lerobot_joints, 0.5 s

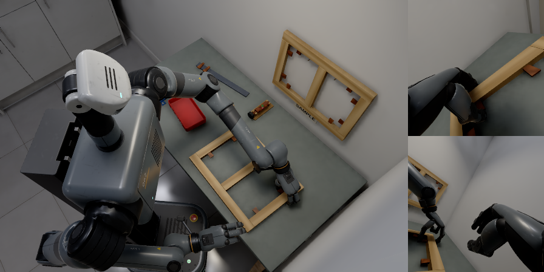R joints -50 6 -16 126 132 -20 -124, 371 -79 152, 74 35 -57, 61 1 79, 25, tips 17 26 123, 25 67 124, 6 68 124, -13 40 67. L joints 29 41 -60 87 50 -32 -2, 560 106 18, 3 -3 -100, -65 76 -4, 52, tips 16 -14 124, 27 -83 125, 6 -82 125, -13 -40 65. Torso joints 787. Base. Camera 333 -320 1226, -9 48 -87, 99 10 -5
{"right_j1.pos": -50.4, "right_j2.pos": 5.9, "right_j3.pos": -16.0, "right_j4.pos": 126.1, "right_j5.pos": 131.9, "right_j6.pos": -19.7, "right_j7.pos": -123.7, "right_grip.pos": 26, "right_thumb_x.pos": 17.0, "right_thumb_y.pos": 25.7, "right_thumb_z.pos": 123.3, "right_index_x.pos": 25.4, "right_index_y.pos": 67.4, "right_index_z.pos": 124.3, "right_middle_x.pos": 5.6, "right_middle_y.pos": 67.5, "right_middle_z.pos": 124.2, "right_ring_x.pos": -13.1, "right_ring_y.pos": 40.3, "right_ring_z.pos": 66.9, "left_j1.pos": 29.1, "left_j2.pos": 40.9, "left_j3.pos": -59.6, "left_j4.pos": 86.9, "left_j5.pos": 49.7, "left_j6.pos": -32.1, "left_j7.pos": -2.0, "left_grip.pos": 54, "left_thumb_x.pos": 16.4, "left_thumb_y.pos": -13.7, "left_thumb_z.pos": 123.7, "left_index_x.pos": 26.8, "left_index_y.pos": -82.6, "left_index_z.pos": 125.0, "left_middle_x.pos": 5.6, "left_middle_y.pos": -82.3, "left_middle_z.pos": 124.6, "left_ring_x.pos": -13.1, "left_ring_y.pos": -40.3, "left_ring_z.pos": 64.8, "t1.pos": 787.2, "forward.pos": 0.0, "left.pos": 0.0, "turn_left.pos": 0.0}

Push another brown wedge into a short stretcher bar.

{"right_j1.pos": -50.4, "right_j2.pos": 5.9, "right_j3.pos": -16.0, "right_j4.pos": 126.2, "right_j5.pos": 131.9, "right_j6.pos": -19.7, "right_j7.pos": -123.7, "right_grip.pos": 26, "right_thumb_x.pos": 16.5, "right_thumb_y.pos": 25.5, "right_thumb_z.pos": 123.2, "right_index_x.pos": 25.2, "right_index_y.pos": 67.6, "right_index_z.pos": 124.4, "right_middle_x.pos": 5.6, "right_middle_y.pos": 67.6, "right_middle_z.pos": 124.2, "right_ring_x.pos": -13.1, "right_ring_y.pos": 40.3, "right_ring_z.pos": 67.0, "left_j1.pos": 29.4, "left_j2.pos": 40.4, "left_j3.pos": -59.7, "left_j4.pos": 86.5, "left_j5.pos": 49.6, "left_j6.pos": -32.2, "left_j7.pos": -2.0, "left_grip.pos": 38, "left_thumb_x.pos": 20.3, "left_thumb_y.pos": -51.2, "left_thumb_z.pos": 112.6, "left_index_x.pos": 24.8, "left_index_y.pos": -61.3, "left_index_z.pos": 120.9, "left_middle_x.pos": 5.6, "left_middle_y.pos": -61.0, "left_middle_z.pos": 118.9, "left_ring_x.pos": -13.2, "left_ring_y.pos": -40.3, "left_ring_z.pos": 59.1, "t1.pos": 787.1, "forward.pos": -0.2, "left.pos": 0.0, "turn_left.pos": 0.0}
